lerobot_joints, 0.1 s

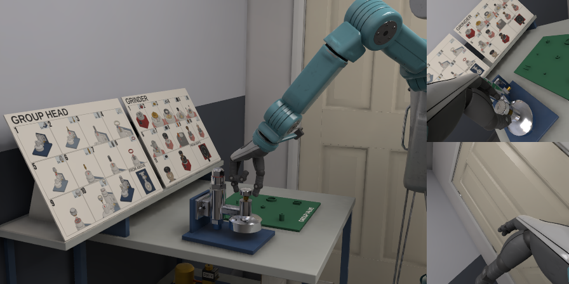R joints -45 14 57 144 61 -9 64, 311 -464 362, 94 33 -1, 32 -89 32, 96, tips 15 -12 123, 21 106 124, 4 106 125. L joints -6 116 -42 98 26 7 86, 376 581 140, 1 -1 -100, -100 -6 -1, 25, tips 15 -19 124, 15 -75 126, 6 -43 74. Torso joints 340. Base. Camera -304 1555 485, 62 -76 -19, -78 -63 1
{"right_j1.pos": -44.5, "right_j2.pos": 14.1, "right_j3.pos": 56.8, "right_j4.pos": 143.6, "right_j5.pos": 60.9, "right_j6.pos": -8.5, "right_j7.pos": 64.1, "right_grip.pos": 100, "right_thumb_x.pos": 15.0, "right_thumb_y.pos": -12.0, "right_thumb_z.pos": 123.1, "right_index_x.pos": 21.2, "right_index_y.pos": 105.6, "right_index_z.pos": 124.3, "right_middle_x.pos": 4.0, "right_middle_y.pos": 106.3, "right_middle_z.pos": 125.3, "left_j1.pos": -6.2, "left_j2.pos": 115.8, "left_j3.pos": -41.7, "left_j4.pos": 98.2, "left_j5.pos": 25.8, "left_j6.pos": 7.5, "left_j7.pos": 86.5, "left_grip.pos": 26, "left_thumb_x.pos": 15.4, "left_thumb_y.pos": -18.9, "left_thumb_z.pos": 124.5, "left_index_x.pos": 15.1, "left_index_y.pos": -74.7, "left_index_z.pos": 125.7, "left_middle_x.pos": 6.3, "left_middle_y.pos": -43.4, "left_middle_z.pos": 74.1, "t1.pos": 339.9, "forward.pos": 0.0, "left.pos": 0.0, "turn_left.pos": 0.0}

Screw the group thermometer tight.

{"right_j1.pos": -44.5, "right_j2.pos": 14.1, "right_j3.pos": 56.8, "right_j4.pos": 143.6, "right_j5.pos": 60.9, "right_j6.pos": -8.6, "right_j7.pos": 64.2, "right_grip.pos": 100, "right_thumb_x.pos": 15.0, "right_thumb_y.pos": -12.0, "right_thumb_z.pos": 123.1, "right_index_x.pos": 21.2, "right_index_y.pos": 105.6, "right_index_z.pos": 124.3, "right_middle_x.pos": 4.0, "right_middle_y.pos": 106.3, "right_middle_z.pos": 125.3, "left_j1.pos": -1.2, "left_j2.pos": 114.5, "left_j3.pos": -40.1, "left_j4.pos": 108.1, "left_j5.pos": 36.5, "left_j6.pos": -20.5, "left_j7.pos": 96.2, "left_grip.pos": 26, "left_thumb_x.pos": 15.3, "left_thumb_y.pos": -18.8, "left_thumb_z.pos": 124.5, "left_index_x.pos": 15.1, "left_index_y.pos": -74.5, "left_index_z.pos": 125.6, "left_middle_x.pos": 6.3, "left_middle_y.pos": -43.9, "left_middle_z.pos": 74.0, "t1.pos": 339.9, "forward.pos": 0.0, "left.pos": 0.2, "turn_left.pos": 0.0}
